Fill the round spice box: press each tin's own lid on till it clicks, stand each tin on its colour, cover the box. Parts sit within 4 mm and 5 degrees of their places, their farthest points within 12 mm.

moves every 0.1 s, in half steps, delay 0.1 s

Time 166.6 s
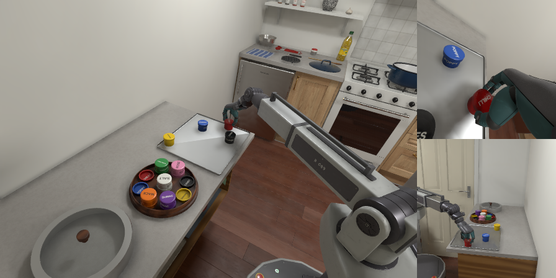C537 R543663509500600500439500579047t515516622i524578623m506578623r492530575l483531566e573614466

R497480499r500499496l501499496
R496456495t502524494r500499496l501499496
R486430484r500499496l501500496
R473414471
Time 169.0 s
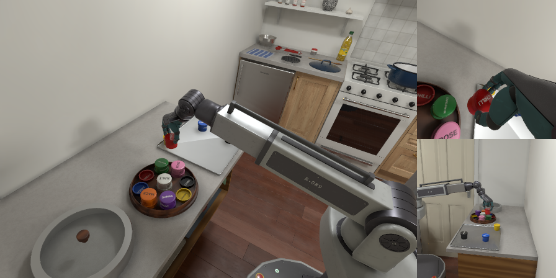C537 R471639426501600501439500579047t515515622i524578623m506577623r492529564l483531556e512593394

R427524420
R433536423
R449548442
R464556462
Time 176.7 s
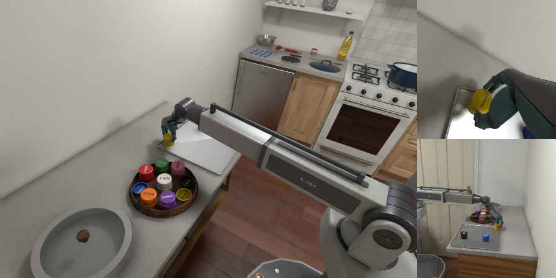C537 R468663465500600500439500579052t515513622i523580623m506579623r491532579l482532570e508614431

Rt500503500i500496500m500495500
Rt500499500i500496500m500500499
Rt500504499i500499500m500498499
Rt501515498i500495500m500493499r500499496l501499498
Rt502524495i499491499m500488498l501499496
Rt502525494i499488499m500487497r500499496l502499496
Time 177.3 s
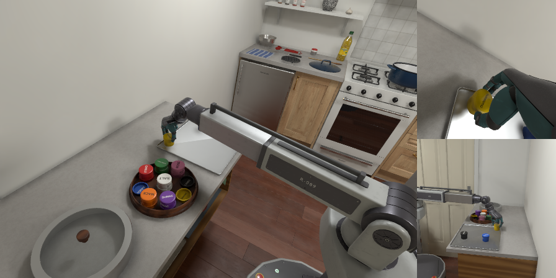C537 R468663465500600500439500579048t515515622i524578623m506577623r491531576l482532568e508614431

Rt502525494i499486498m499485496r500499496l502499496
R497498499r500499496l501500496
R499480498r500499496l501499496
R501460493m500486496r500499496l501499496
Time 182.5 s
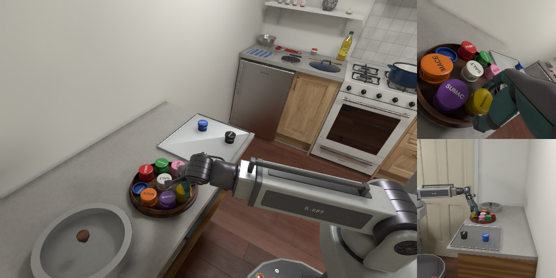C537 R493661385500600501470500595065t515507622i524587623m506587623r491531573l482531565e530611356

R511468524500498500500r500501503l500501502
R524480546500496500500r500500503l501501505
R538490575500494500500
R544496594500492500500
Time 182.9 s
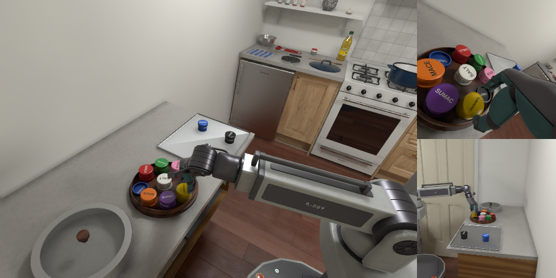C537 R496655392500600500468500595064t515508622i524587623m506587623r491531577l482532569e534607363

R548500606500492500500
R547502608500492500500l500500501
R547502608500492500500
R550500607502492499500
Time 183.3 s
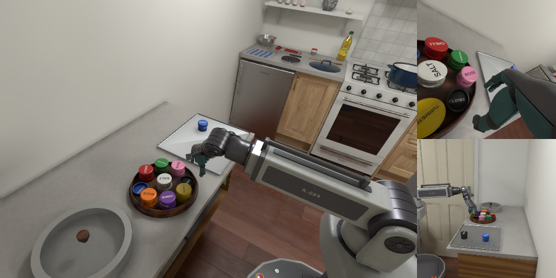C537 R506655413500600500462500593064t515508622i524587623m506587623r492531578l482532570e544607381

R557500601502492499500
R562500599503492501500
R560500600503492501500
R557500601502492499500
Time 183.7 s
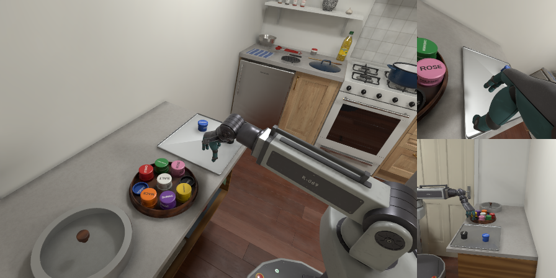C537 R519655435500600500456500590064t515508622i524587623m506587623r492531578l482532570e555607398

R553500603502492499500
R554502605500494500500
R554502605500494500500
R552502601502492499500
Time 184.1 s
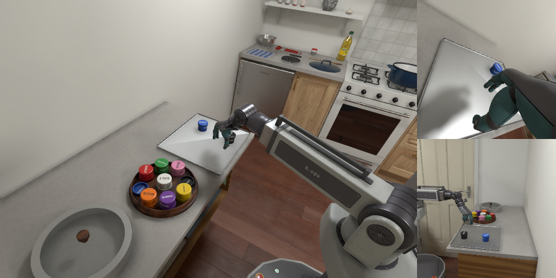C537 R530655457500600500451500587064t515508622i524587623m506587623r492531578l482532570e565607418

R550504596502492499500
R544508588502494499500
R532510562502496499500
R517510536
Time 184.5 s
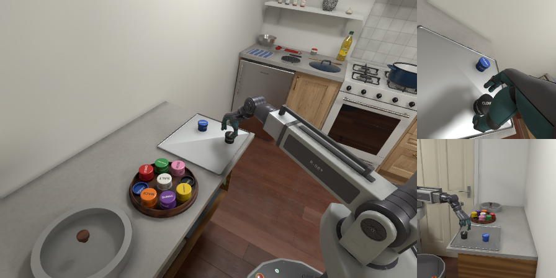C537 R540656476500600500447500585064t515508622i524587623m506587623r492531578l482532570e572608434

R507508514
R500506504
hold
R497502499
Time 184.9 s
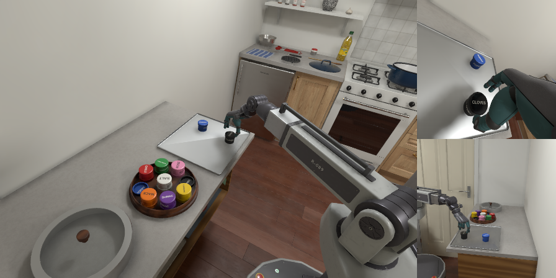C537 R542658479500600500446500584064t515508622i524587623m506587623r492531578l482532570e573610436

hold
R497500499500498500500
hold
R498500501500500500500
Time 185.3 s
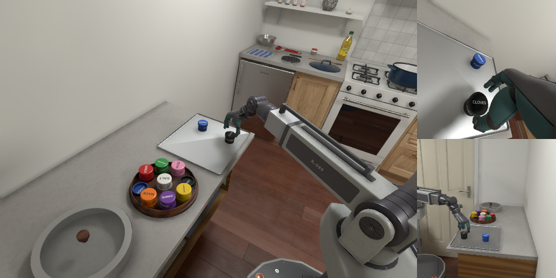C537 R542658479500600500446500584064t515508622i524587623m506587623r492531578l482532570e573610436

R498502501
R497514499
R497526499
R497528499
R497520499
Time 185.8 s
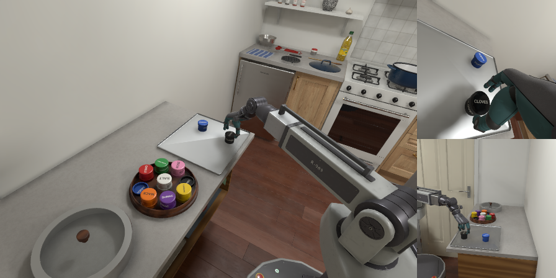C537 R542661479500600500446500584064t515508622i524587623m506587623r492531578l482532570e573613436

R497510499
R498504501
hold
hold
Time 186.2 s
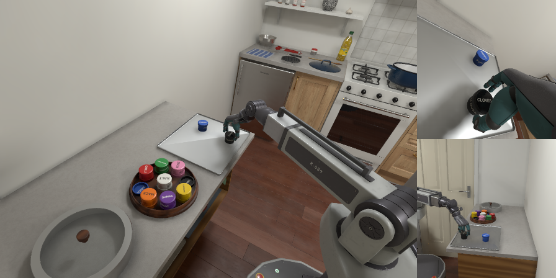C537 R542664479500600500446500584064t515508622i524587623m506587623r492531578l482532570e573614436

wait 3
R496498497
hold
R497500499
hold
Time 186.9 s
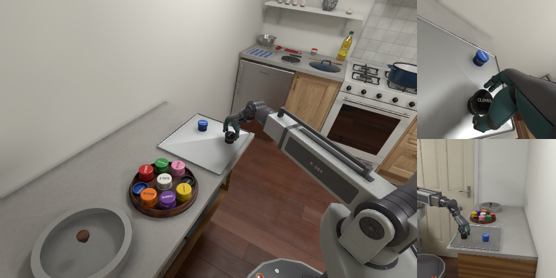C537 R542663479500600500446500584064t515508622i524587623m506587623r492531578l482532570e573614436

hold
Rt500504500i500496500m500496500
Rt500505500i500495500m500495500
Rt500505500i500495500m500495500
Ri500495500m500495500
Rt500502500i500495500m500495500
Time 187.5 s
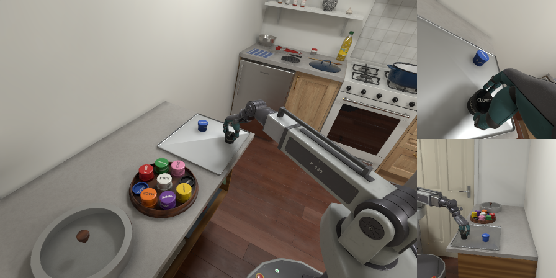C537 R542663479500600500446500584054t515512622i524582623m506581623r492531578l482532570e573614436

Rt500502500i500495500m500495500
Rt500503500i500495500m500495500
Rt500498500i500495500m500500499
Rt500506499i500498500m500497499
Rt501516497i499495499m500493498r500499496l501499497
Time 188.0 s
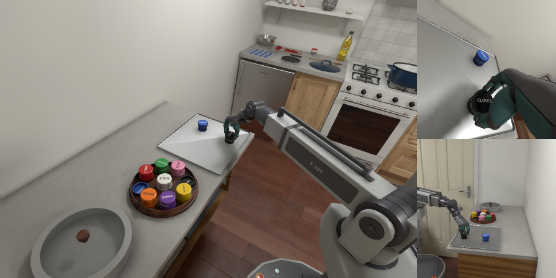C537 R542663479500600500446500584051t515511622i524576623m506578623r492531578l482532570e573614436

Rt502526495i499491499m500488498
Rt502525494i499488498m500487497r500499496l502499496
Rt502525494i499486498m500485496r500499496l502500496
Rr500499496l502500496
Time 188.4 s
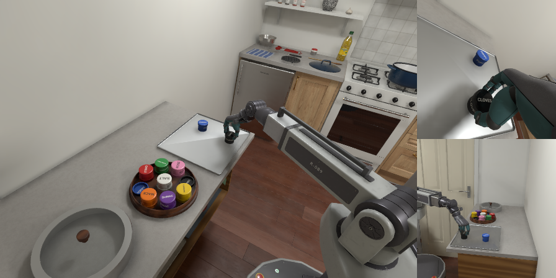C537 R542663479500600500446500584047t515515622i524577623m506578623r492530575l483531567e573614436

R497490499r500499496l501499496
R496472497r500499496l501499496
R489450485500494500500
R478436468500486500500r500499496l500500497
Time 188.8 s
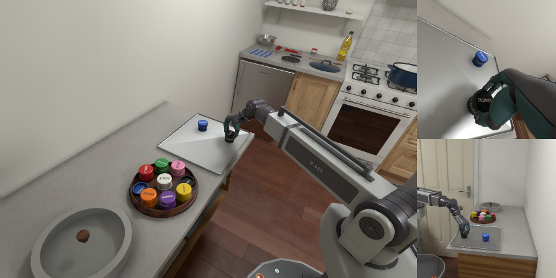C537 R542660479500600501446500584047t515515622i524576623m506577623r492529571l484530561e572610435

R466434447500478500500r500499496
R453446429500470500500
R445462416500464500500r500500496l500501498
R442476410500462500500
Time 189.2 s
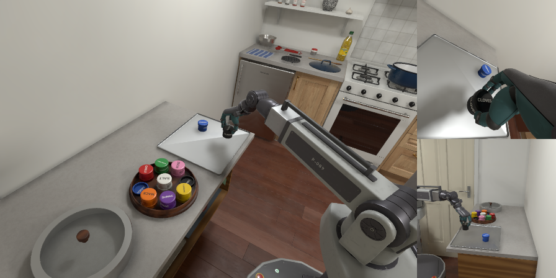C537 R534647467500600501432499573047t515515622i524576623m506577623r492528567l483530559e569601426

R442486410498462501500
R441496408497462499500
R439500409497460499500r500501498
R439500409498460501500
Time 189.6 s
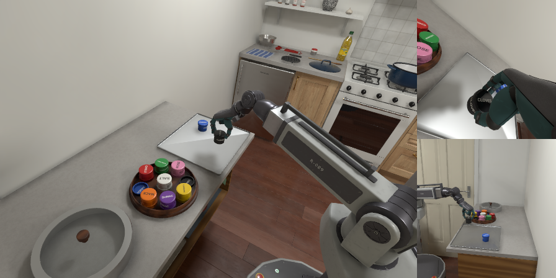C537 R523645448501600501415500552047t515515622i524576623m506577623r492528565l483531557e563599416

R439500409498462501500
R441502408498462501500
R442502410498462501500
R442504410498462501500
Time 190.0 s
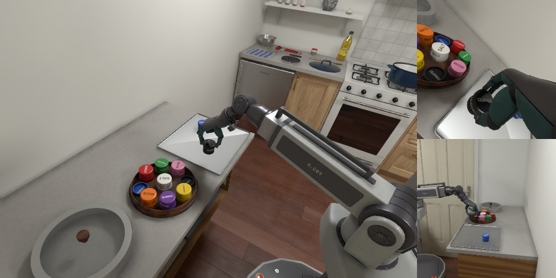C537 R511645429501600501404500527047t515515622i524576623m506577623r492529564l483531557e555599407

R442508410498460501500
R441514408498460501500
R445522417498464501500
R453532429500470500500
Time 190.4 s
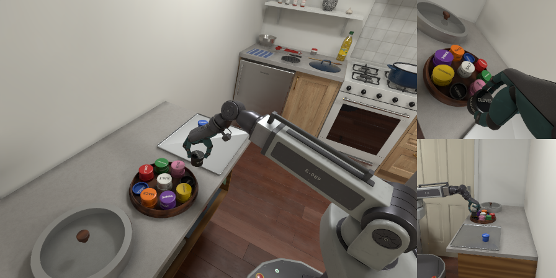C537 R500647410500600501400500499047t515515622i524576623m506577623r492529564l483531557e546601398

R466536452500480500500
R482532475498490501500
R494524492498496501500
R497512499
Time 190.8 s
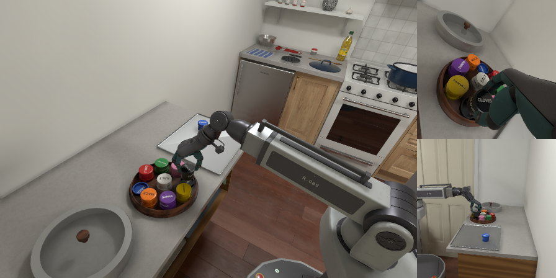C537 R494653402500600501401500487047t515515622i524576623m506577623r492529564l483531557e542606395

R498506501
hold
hold
hold
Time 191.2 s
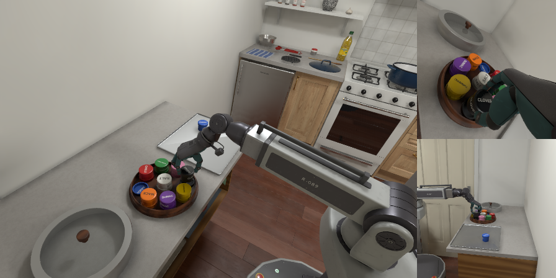C537 R494654402500600501401500487047t515515622i524576623m506577623r492529564l483531557e542607395

R500508500
R501518502
R499524503
R498524501
R498522501
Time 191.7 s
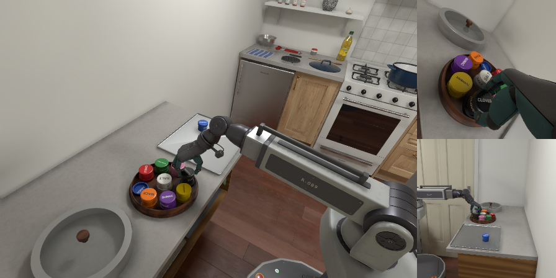C537 R494658402500600501401500487047t515515622i524576623m506577623r492529564l483531557e542610395

R498520501
R498512501
hold
hold
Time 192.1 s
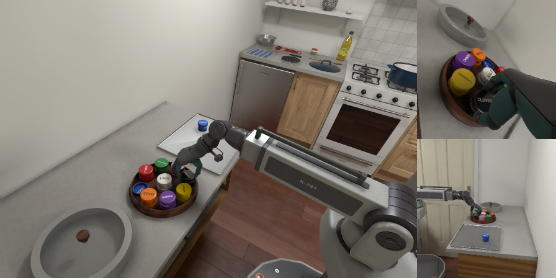C537 R494661402500600501401500487047t516515622i524576623m506577622r492529564l483531557e542612395

Rt501519496i498491499m500489498
Rt500507499i499497500m500496499
Rt500499500i500501500m500501500r500499500
Rr500499500
Rt500499500i500501500m500501500r500500499
Rt500499500r500501500
Rt500497500i500503500m500503500
Rt500494499i500507500m500507500r500500503l500500504
Rt500494499i500508500m500507500r499499505l499500505
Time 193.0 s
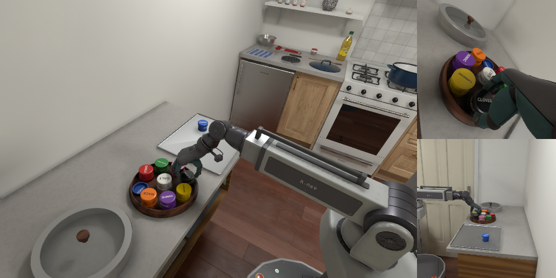C537 R494661402500600501401500487056t516510622i524581623m507582623r493529565l483531557e542612395

Rt499497500r499501509l500500506
Rt499500500l500501508
Rr500502506
R498498501t500501500r500501503l500500503
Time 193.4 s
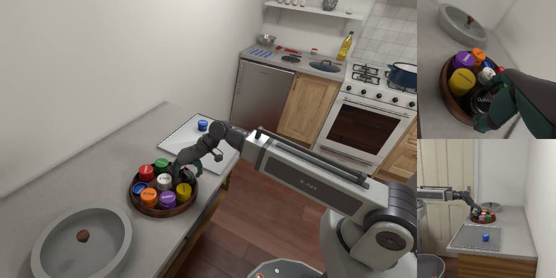C537 R494661402500600501401500487064t515507622i524587623m507586623r492530575l482532566e542612395

R500484504r500501503l500501502
R501468515500502500500i499500500l500501502
R504458540500506500500l500501504
R507460567500508500500
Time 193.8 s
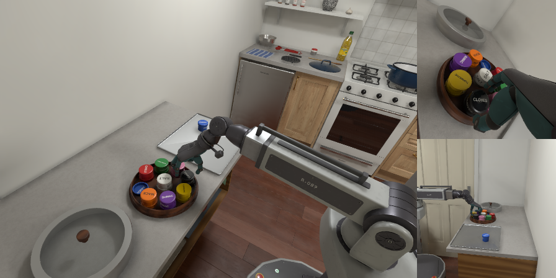C537 R495656405500600501401500488064t515508622i524587623m507586623r492531578l482532569e542608398

R511470590500510500500l500500502
R513480602499512498500
R512488609499514498500
R512494609500514500500
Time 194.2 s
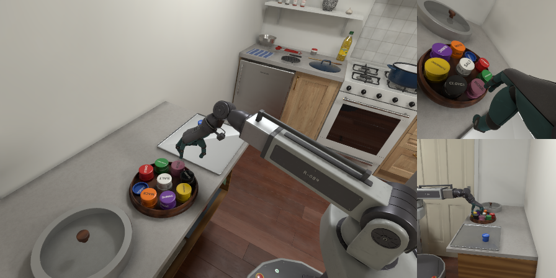C537 R497651426500600500400500497064t515508622i523587623m507586623r492531578l482532570e543604414

R512498609503514501500
R514500609502514499500
R514500609502514499500
R514500609502514499500
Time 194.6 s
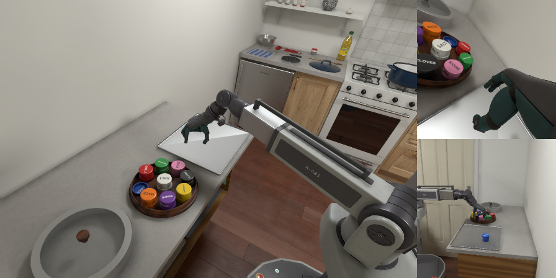C537 R500650449500600500400500507064t515508622i523587623m507586623r492531578l482532570e545603432

R512500609502514499500
R512502609500514500500
R514502609500516500500
R514504609502516499500
